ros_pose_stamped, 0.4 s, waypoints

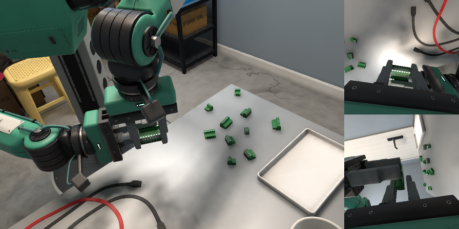R 549 424 114, -19 98 0, -1 0 -100, 21. L 589 426 121, -5 -2 -100, 19 -98 1, 40. Camera 939 515 473, -76 -9 -64, -2 99 -12
right_pose: {position: {x: 0.5493, y: 0.4239, z: 0.1141}, orientation: {x: -0.703, y: -0.062, z: 0.070, w: 0.705}}
right_gripper: {position: 0.0209}
left_pose: {position: {x: 0.5887, y: 0.4256, z: 0.1206}, orientation: {x: 0.995, y: 0.095, z: -0.024, w: 0.006}}
left_gripper: {position: 0.0401}

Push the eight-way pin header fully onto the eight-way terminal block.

right_pose: {position: {x: 0.5489, y: 0.4239, z: 0.1142}, orientation: {x: -0.703, y: -0.067, z: 0.072, w: 0.704}}
right_gripper: {position: 0.0000}
left_pose: {position: {x: 0.5880, y: 0.4246, z: 0.1199}, orientation: {x: 0.995, y: 0.095, z: -0.024, w: 0.006}}
left_gripper: {position: 0.0305}
